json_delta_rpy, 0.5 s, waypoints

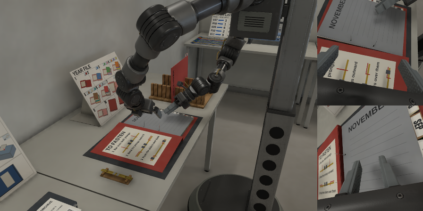R 401 125 56, 67 39 -63, 0 -85 -53, 32. L 415 339 145, -1 -71 -71, -100 1 0, 110. Base. Camera -40 1306 690, 35 -83 -43, -92 -39 1

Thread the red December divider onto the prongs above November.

{"right": {"position": {"x": -104.2, "y": -70.3, "z": -2.9}, "rotation": {"roll": 0.1, "pitch": -0.2, "yaw": 0.0}}, "left": {"position": {"x": -0.6, "y": -0.2, "z": 0.5}, "rotation": {"roll": 0.1, "pitch": 0.0, "yaw": 0.0}}, "base": {"forward": 0.0, "left": -0.1, "turn_left": 0.0}}
